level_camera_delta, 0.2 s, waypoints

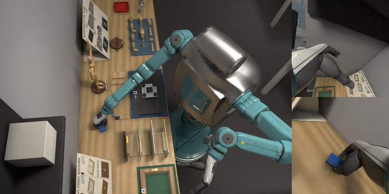R -249 1571 566, 5 99 -11, -91 0 -41, 19, tips 15 22 124, 15 70 125, 7 44 69. L 165 982 145, -85 49 -17, -25 -11 96, 96, tips 15 12 123, 21 -106 124, 4 -106 125. Base. Camera 1591, 2 90 44, 100 -3 0

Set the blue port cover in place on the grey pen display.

R500486500500500500485t502527492i504473491m500500497 L500500500500500500500 B500500500
